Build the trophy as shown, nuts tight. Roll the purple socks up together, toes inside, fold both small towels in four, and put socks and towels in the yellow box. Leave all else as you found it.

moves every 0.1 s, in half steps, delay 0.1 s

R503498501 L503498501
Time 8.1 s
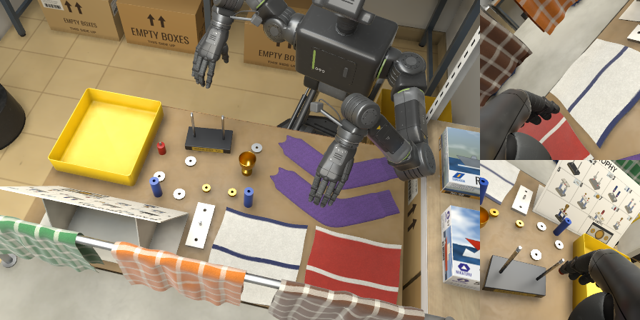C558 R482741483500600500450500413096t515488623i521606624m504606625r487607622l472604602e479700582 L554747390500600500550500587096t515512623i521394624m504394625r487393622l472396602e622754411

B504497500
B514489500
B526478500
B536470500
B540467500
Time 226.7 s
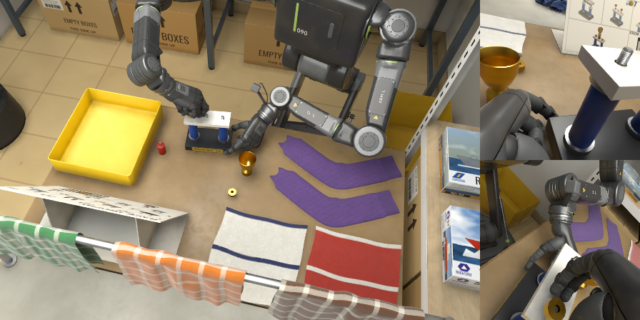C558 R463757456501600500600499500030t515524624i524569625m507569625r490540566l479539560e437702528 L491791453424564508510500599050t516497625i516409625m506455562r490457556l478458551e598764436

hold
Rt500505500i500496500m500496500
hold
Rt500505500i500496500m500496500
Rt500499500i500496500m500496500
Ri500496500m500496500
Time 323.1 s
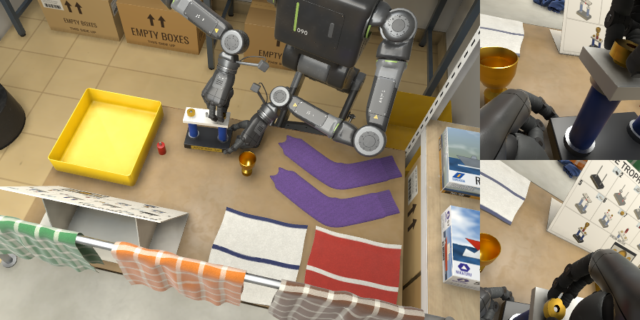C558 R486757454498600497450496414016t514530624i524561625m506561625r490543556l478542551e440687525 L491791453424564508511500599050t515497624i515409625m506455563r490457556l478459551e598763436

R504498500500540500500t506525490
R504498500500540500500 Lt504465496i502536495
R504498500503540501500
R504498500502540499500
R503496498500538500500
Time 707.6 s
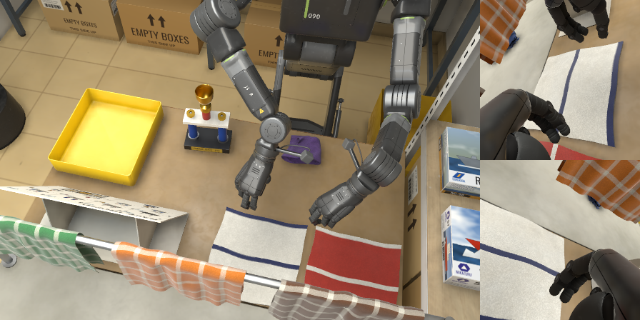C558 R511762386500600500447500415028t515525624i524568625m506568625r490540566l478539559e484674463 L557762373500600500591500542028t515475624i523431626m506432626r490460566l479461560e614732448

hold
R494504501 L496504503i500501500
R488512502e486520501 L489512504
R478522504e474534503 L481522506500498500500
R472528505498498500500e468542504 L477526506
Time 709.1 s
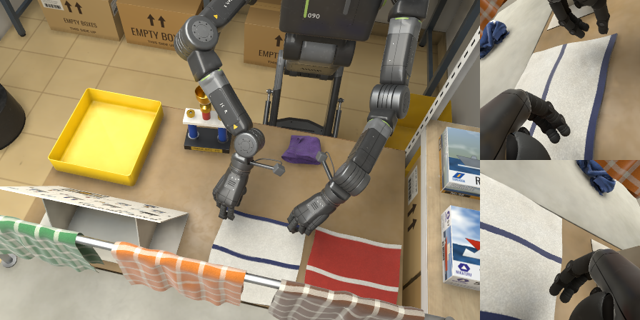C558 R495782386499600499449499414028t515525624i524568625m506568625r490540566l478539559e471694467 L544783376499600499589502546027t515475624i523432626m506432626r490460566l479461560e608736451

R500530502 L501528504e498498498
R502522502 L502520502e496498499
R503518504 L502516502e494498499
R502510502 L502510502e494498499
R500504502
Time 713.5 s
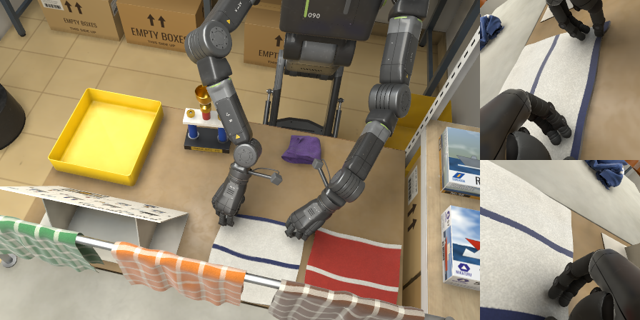C558 R495791385499600498449498414017t515531625i524563625m506562625r490540566l478539559e479694463 L543791376498600499589502546019t515470624i524436626m507436625r490460566l479461560e607735451

R498502498t500506500i500495500m500495500e494516503 L498502500t500496500m500505500e497488492
R498502498t500506500i500495500m500495500e494516503 L498502500t500496500i499506500m499505500e497484492
R498502498t500507499i500495500m500495500e494516503 L498502500t500495500i499506500m500505500e495486493
R498502498t500508499i499494500m500494500e494516503 L498502500t500495500i500507500m500505500e493490495
Rt500509499i499494499m500494499 Lt500495500i500507499m500505500
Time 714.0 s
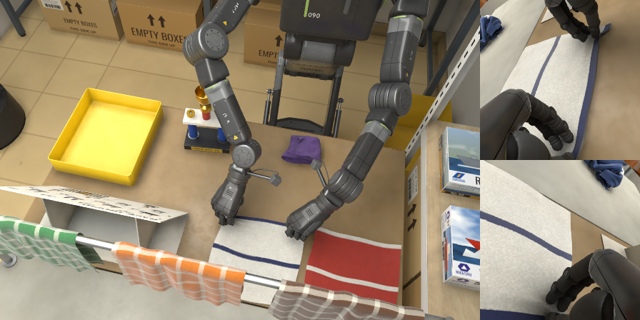C558 R494791384499600498449498414004t515536625i524556626m506555626r490540566l478539559e477697464 L542791375498600499589502546006t515465625i524443626m506443625r490460566l479461560e606732450

Rt500504499i499493499m500493499 Lt500494500i500508499m500505500
Rt501507498i499496499m500498499 Lt500494500i499507498m500506500
Rt502519494i498491497m499494497r500500499l501500499 Lt500493500m500506500
Rt504531487i496486494m498489493r500500497l501500497 Lt500493499
Rt505537482i495484492m498486491 Lt502486494i498505498m499507496r500500499l500500499
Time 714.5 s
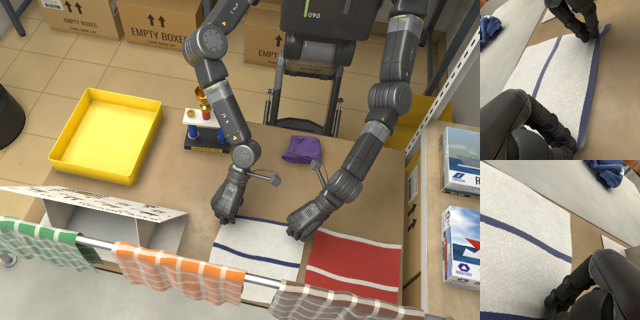C558 R494791384499600498449498414000t514538625i524551626m506549625r490540566l479539559e476698464 L542791375498600499589502546000t514459626i524451625m507449626r490460566l479461560e606732449

Ri496487494m498486492r500500497l501500497 Lt503472488i496513494m498514492r500500497l501500497
Rt504534483r500500497l500500498 Lt505464482i494517492m497518489
Rl500500498 Li493515493r500500497l501499497
Rt505531484i496485493r500500497l500500498 Lt504469484r500500497l501500497
Rl500501498 Ll500500498
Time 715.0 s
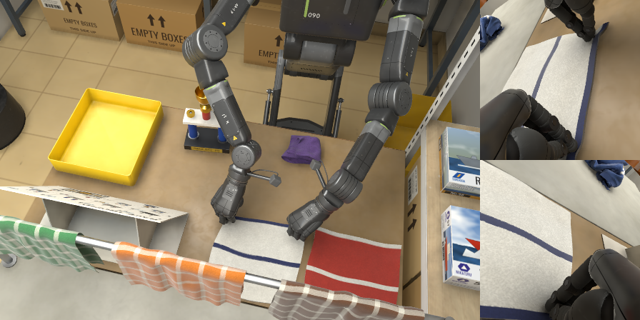C558 R494791384499600498449498414000t513545624i522548625m505549625r490540561l479539555e476699464 L542791375498600499589502546000t516450623i525453624m506452626r490460563l479461557e606732449

Rr500501497l500501498 Lr500500497l500500498
Ri495488494l500501498 Ll500500498
R498496502 L505498503r500499497l500499498
R500490502r499501499l500501499e494502503 L505492503l500499498
R500482502l500501499e489502506 L503482506
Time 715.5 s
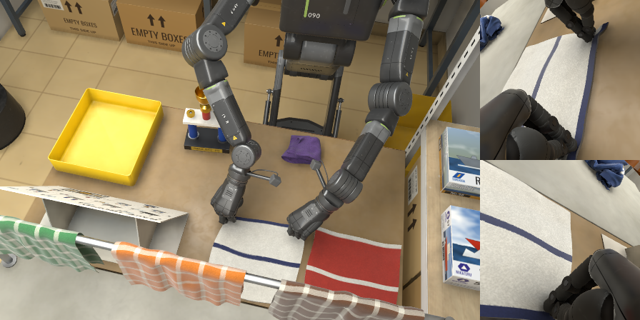C558 R494791384499600498449498414000t515547623i524546624m505549625r490541557l478541552e476698464 L542791375498600499589502546000t516451624i525453625m506452625r490459558l479460553e606732449

R501474504m499485491r500501499e485500507 L501474506r499499498l500499499
R501468508r500501499e481496509 L503468508l500499499
R504468511r500502499 L504470511r500499499l500499499
R507470515498500500500t504528485 L507470515498500500500r500498499
R509474519496500501500t500495501i499504501m500502501r500500502l501499502e480496512 L508476519t499506501i499497501m500497500r500500502l501501502
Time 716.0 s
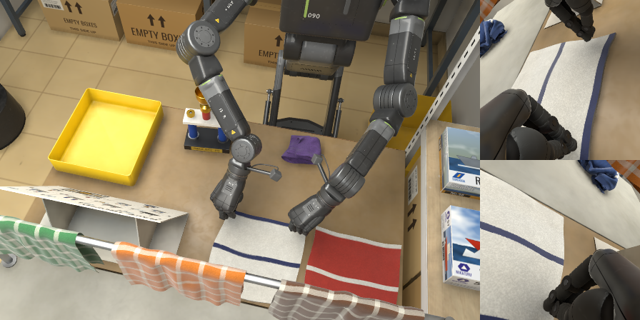C558 R494785385499600498449498414000t515548623i524547625m506548625r490543556l478542551e472697467 L542785376498600499589502546000t516451624i525453625m506452625r490458556l478458551e610733449

R510476521496500501500r500498505l501498505 L508476521496500503500r500501505l501502504
R508478521t500502499i498499499m500498499r500498507l501498506 L508478521r500502507l501502506
R507482517498500502500t502514494i498493497m499492496r500500499l500501499 L508480519498500500500t500502500r500501506l500501505
R506486511t502511496i499495498m499495497r500501497l500501498 L506486513498500500500t501498498i500501499m499502499r500500501l500500501
R503492508498500500500t501503499i500498500m499498499 L503492508t501501499i501500500m499501500r500499498l500499498
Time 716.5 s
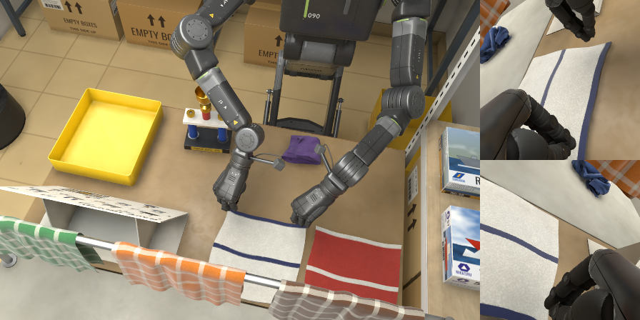C558 R496780389498600495449495414000t515547623i524550625m506550625r490542560l479541554e467695469 L544780381498600496589504546000t515453623i524451625m506449626r490459563l479461557e617737450

Rt501499500i499500500m500501500r500501498l500501498 Lt501502499i501499500r500500499l500500499
Ri499500500r500500501l501500500 Lt501501500
Rt501499499i500500499r500499503l501499502 Lt500501500r500500499l501500500
Rt501500499r500499504l501499503
Rl500499503 L503498504
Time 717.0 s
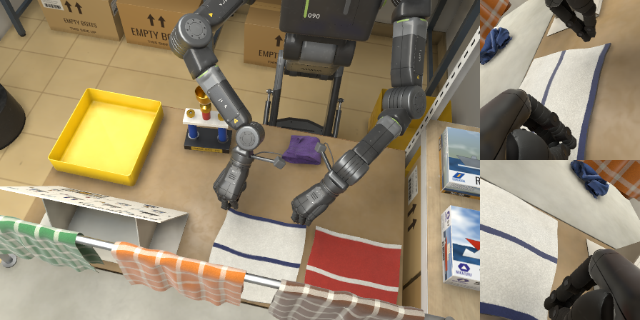C558 R496780390498600495449495414000t514544623i524549625m505551625r490541560l479540554e467695470 L544779381497600496589504546000t515454622i525450625m505450626r490459561l479460556e618737451

Rt501502499l500500501 Lm500499500l500500499
Rt501502499e513482492
Ri501503501m499500500r500500499e522468486 Lt500501499
Rt500501499l500500499e528456485
Re530460484
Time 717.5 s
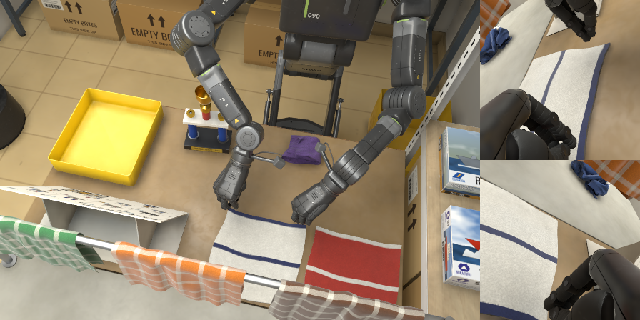C558 R496780390498600495449495414000t514544623i524549625m505550625r490541561l479540556e469691468 L544780381498600496589504546000t515454622i525450625m505450625r490459561l479460555e618738451

Ri501502500e534460486
Re526472489 Lt500501500
hold
hold
hold
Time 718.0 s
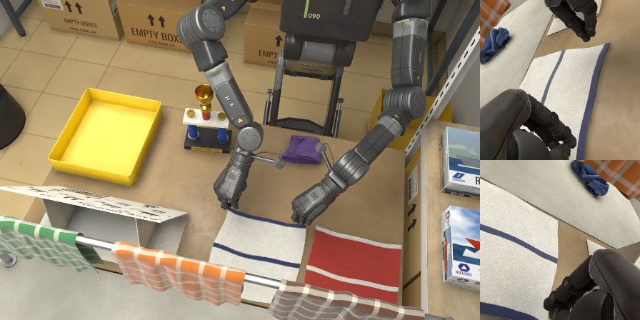C558 R496780390498600495449495414000t514543622i524548625m504550625r490541561l478540555e475683466 L544780381497600496589504546000t515455621i525450625m505450625r490459561l479460555e618738451

R502500498t500500499i502506502m500501501 L500500498m499499501
R501504494502498500500t500492501i503511503m501508502r500500501l500500501e499514496 L499504492t500509502i501492502m500491502r500500501l500500501
R500506490t500476502i503524503m500523503r500499503l500500502e500522498 L498506488502498500500t500526503i503478503m499476503r500501503l500501502
R497508486t500467502i501531501m501530501r500499505l500500503e498528498 L497506486502496500500t500534502i502467502m501471501r500501505l501502503
R499510486502500500500t500474500i499525498m500520499e500530498 L496508487502496500500t500527501i500478500m501480499l501501503
R500508488502498500500i498514497m501513498l500500502e503526495 L496508487502496500500i499485498m501487498
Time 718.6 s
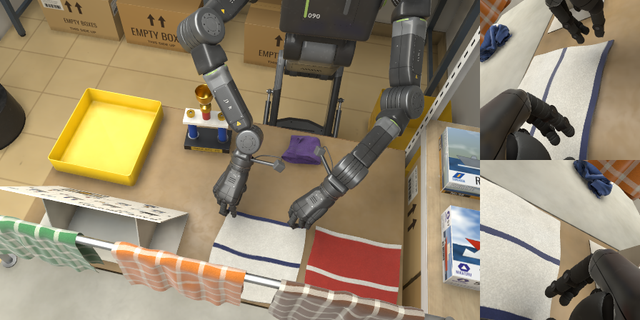C558 R495781387499600496450496414033t514523624i527570629m505571628r490540564l478540557e474687465 L543781379498600497588503547033t515477624i528429629m504428628r490460563l479461557e616736450

R500508488502498500500t500496500i498506498e504524497 L498508488502496500500i497495498
R500508488502498500500i498501499e504526497 L498508490502496500500t500501500i498498498m501496499l500499501
R501512492e504528497 L498510490i498500499m501499499
R501514496l501499501e504526497 L499514492
R502514498500500500500t501501500m500499500e502524500 L499514496500498500500t500499501i499500500m501501500
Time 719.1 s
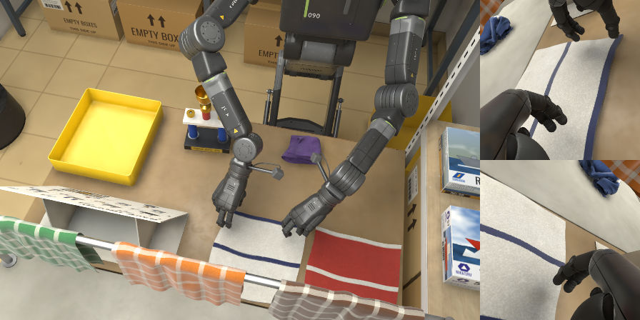C558 R495784384499600498451498413059t514509624i524584626m506584626r490540566l478540559e475693465 L542784375498600499586502550060t515491624i525416626m506415626r490460566l479461559e610733449

R502516498i500499499m501499499e502528500 L502516500t500499500
R500516500e498530502 L502516502m500501500
R500516502e500524502 L501516504
R500514502e500524502 L501514504
R502512502e500522502 L503514504
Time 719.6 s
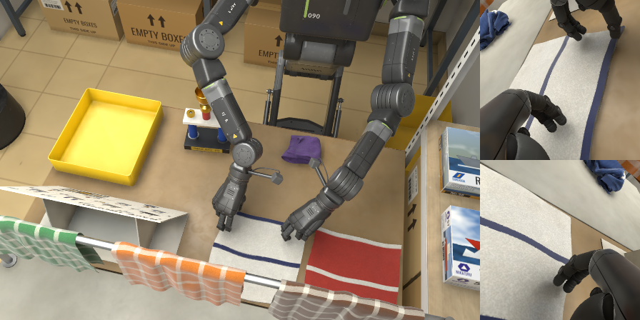C558 R495789384499600499451498413057t515510624i524583625m507583625r490540566l479539560e474699465 L542788374498600499586502551059t515490624i524416626m506416625r490460566l479461560e608733449

R503508504e498520502 L502510502
R502504502e502512500 L502504502
Re504504499 L502500502
hold
Ri500500501
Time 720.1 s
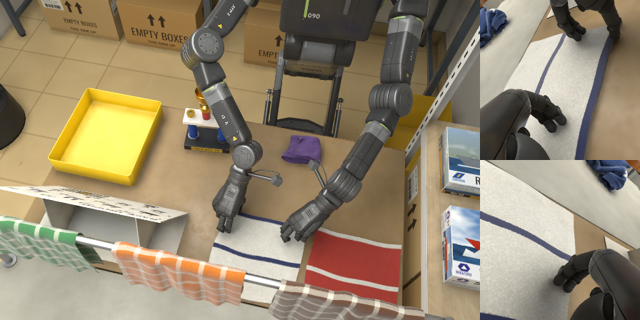C558 R495791383499600498451498413057t515510624i524583625m507583625r490540566l479539560e474702466 L542791374498600499586502551059t515490624i524416626m506417625r490460566l479461560e607733450

Li500501499
Rm500500501
Re507494495
Ri499501500e516480489 Lm500499500
Rm499500500e526468485
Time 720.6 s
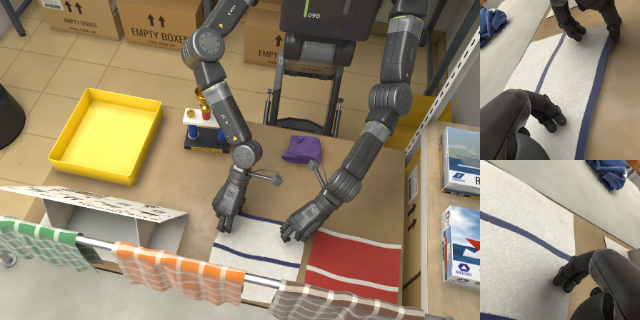C558 R495791383499600498451498413057t515510624i524582626m507583626r490540566l479539560e475702465 L542791374498600499586502551058t515490624i524417625m506417625r490460566l479461560e607733450

Rt500501501e533464482 Li500500501
Re536464483 Lt500500501
Re540466483
Re536474485
Rt500499500 Lt500501500
